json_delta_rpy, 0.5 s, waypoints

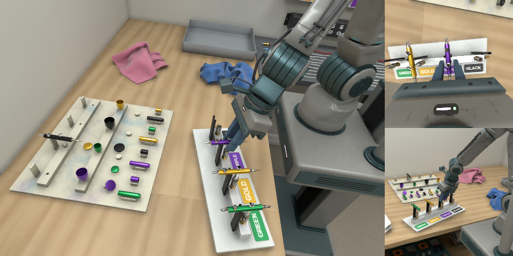R 360 229 899, 28 8 -96, 27 -96 0, 23. Base. Camera 441 654 1341, 3 -72 -70, -99 -13 9

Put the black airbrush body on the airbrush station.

{"arm": {"position": {"x": 6.1, "y": 0.4, "z": 20.0}, "rotation": {"roll": 0.0, "pitch": -0.1, "yaw": -0.1}}}
